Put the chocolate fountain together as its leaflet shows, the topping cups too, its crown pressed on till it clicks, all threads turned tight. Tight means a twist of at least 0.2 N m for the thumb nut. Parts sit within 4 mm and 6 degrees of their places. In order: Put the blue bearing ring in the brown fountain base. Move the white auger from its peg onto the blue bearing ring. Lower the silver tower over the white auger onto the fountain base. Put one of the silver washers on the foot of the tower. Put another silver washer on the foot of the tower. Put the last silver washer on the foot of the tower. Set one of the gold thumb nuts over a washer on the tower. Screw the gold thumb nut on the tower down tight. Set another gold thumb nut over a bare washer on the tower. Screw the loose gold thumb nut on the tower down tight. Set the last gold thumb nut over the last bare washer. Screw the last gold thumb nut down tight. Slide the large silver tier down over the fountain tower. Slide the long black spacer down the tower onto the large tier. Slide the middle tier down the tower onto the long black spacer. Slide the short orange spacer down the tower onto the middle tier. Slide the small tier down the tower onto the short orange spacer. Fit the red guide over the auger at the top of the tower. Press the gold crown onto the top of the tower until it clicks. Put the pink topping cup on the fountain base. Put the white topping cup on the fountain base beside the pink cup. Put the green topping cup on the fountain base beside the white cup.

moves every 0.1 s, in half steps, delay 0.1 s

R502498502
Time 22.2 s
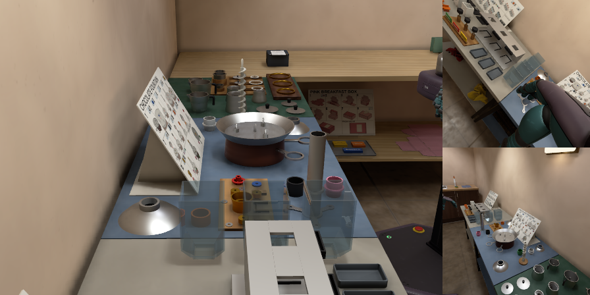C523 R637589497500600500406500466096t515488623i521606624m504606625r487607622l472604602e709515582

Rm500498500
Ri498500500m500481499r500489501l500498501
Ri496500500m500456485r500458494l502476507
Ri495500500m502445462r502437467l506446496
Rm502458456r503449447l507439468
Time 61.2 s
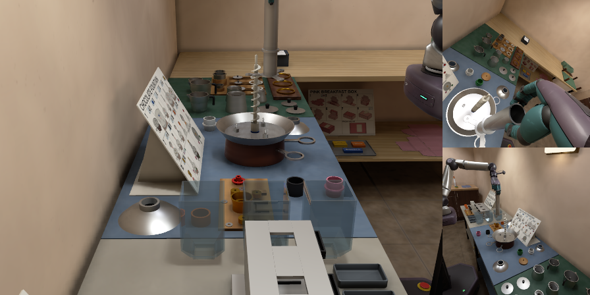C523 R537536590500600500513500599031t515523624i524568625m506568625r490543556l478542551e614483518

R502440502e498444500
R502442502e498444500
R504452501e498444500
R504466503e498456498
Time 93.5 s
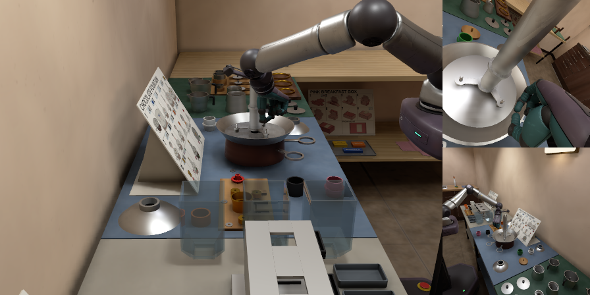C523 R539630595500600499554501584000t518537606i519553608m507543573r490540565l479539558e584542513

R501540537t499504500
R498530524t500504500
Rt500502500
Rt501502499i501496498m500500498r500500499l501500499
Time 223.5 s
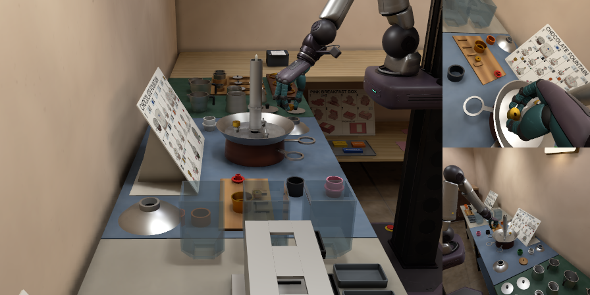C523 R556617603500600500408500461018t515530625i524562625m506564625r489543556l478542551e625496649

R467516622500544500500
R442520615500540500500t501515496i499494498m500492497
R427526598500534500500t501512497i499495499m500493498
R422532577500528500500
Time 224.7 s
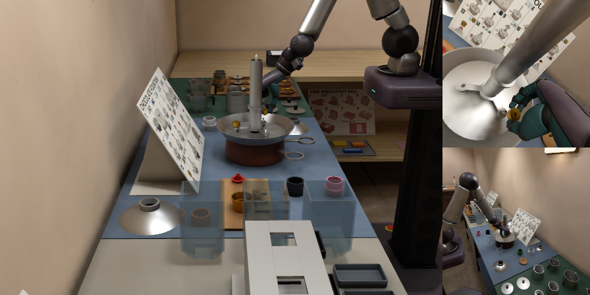C523 R539631630500600500400500499018t515530625i524562625m506563625r489543556l478542551e607504657

hold
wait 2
R499500496
R496500491
R494502489
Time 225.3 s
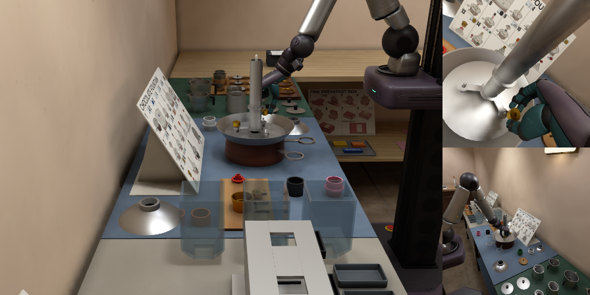C523 R539631629500600500400500499018t515530625i524562625m506563625r489543556l478542551e607504657

R496502489
R497502493
R499502496
hold
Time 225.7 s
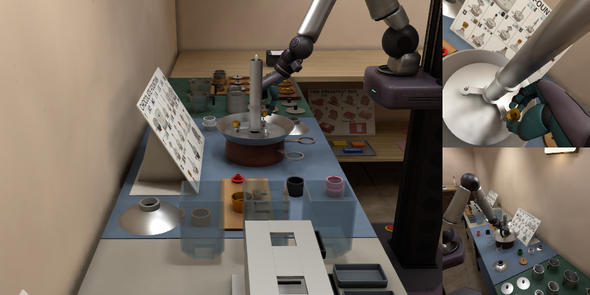C523 R538631627500600500400500499018t515530625i524562625m506563625r489543556l478542551e605505656

hold
hold
R502500500
R502502500
R502508500
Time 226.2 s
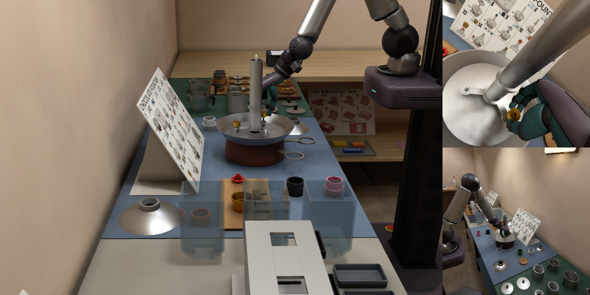C523 R538632627500600500400500499018t515530625i524562625m506563625r489543556l478542551e605505656

R502514500
hold
R502508500
R502502500500500502500
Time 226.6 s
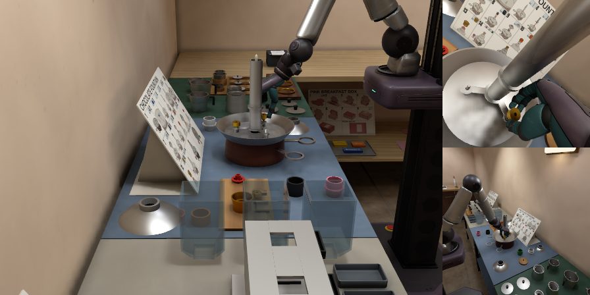C523 R538634627500600500400500499018t515530625i524562625m506564625r489543556l478542551e603506657

R502500500
hold
hold
hold
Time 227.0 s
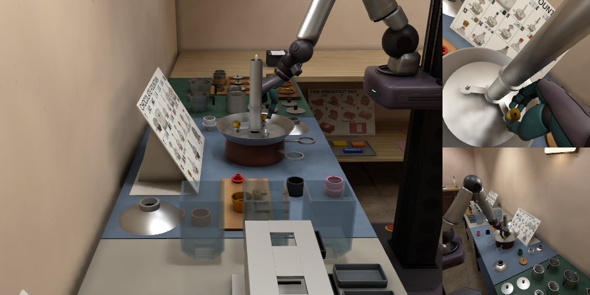C523 R537634627499600500400499499018t515530625i524562625m506564625r489543556l478542551e602507657

R500498500500536500500
R498498500500572500500
R498498500500604500500t502514496i499494498m500492497
R500500502500616500500t503517495i499494498
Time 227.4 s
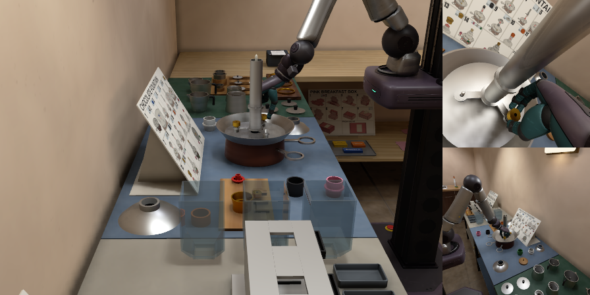C523 R537634627499600499404499527018t513529625i524561625m506563625r489543556l478542551e601507651

R502500502500620500500t504519494i499494498m500491497
R502498500500620498500m500492497
R502498500500620498500
R502498500500614498500
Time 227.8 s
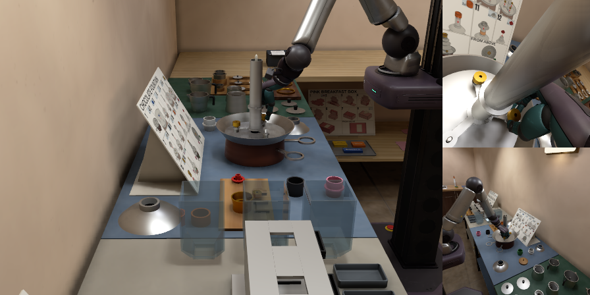C523 R537634627499600499434500575017t513530625i524561625m506563625r489543556l478542551e597511645

R504498501500584498500e463536479
hold
R502498500500520500500
Rt505517495i498493498m500490496
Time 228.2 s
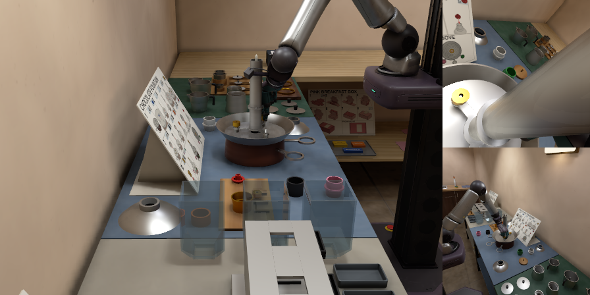C523 R537634627499600500472500596017t514531624i524562625m506564625r489543556l478542551e591516640

hold
Rt504515496i499494498m500491496
R502498500500496500500t501507498i500497499m500496498
R506498503500488502500t499500500i500499500m499500500
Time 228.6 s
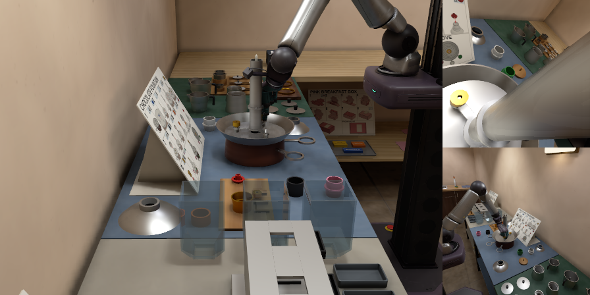C523 R537634627499600500473500596018t515531625i524562625m506564625r489543556l478542551e591517640

R506498503497468504500t499498500i500502500m500502500
R505498505495442507500t500496500i500504500m500504500
R505498505494416511500t500496500m500504500e544458527
R505498507492402513500i500503500
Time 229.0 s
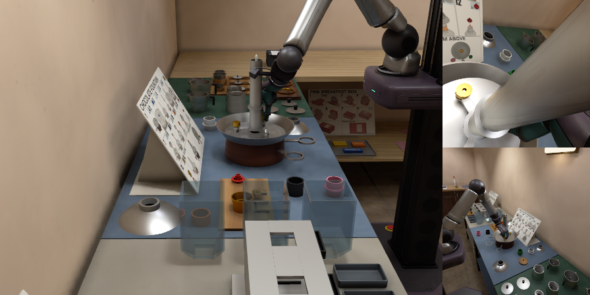C523 R537634627497600498455500589024t514527625i524565625m506567625r489543556l478542551e594514641

R505498505490396512500m500501500
R505498505488396510500m501499500r500500503l500499503e540468548
R509500504489412506500e526480558
R509500504493442503500m500499500l501499503
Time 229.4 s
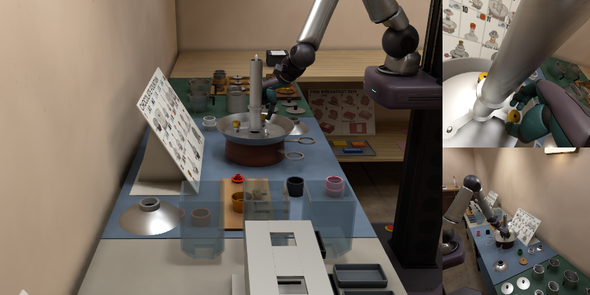C523 R537634627493599490414499552028t515525625i524568625m506568626r489542558l478541552e601508647

Rr500499501l501500501
Rr500500502l501499503
R502498502r500500502l500499504
Rr500500502
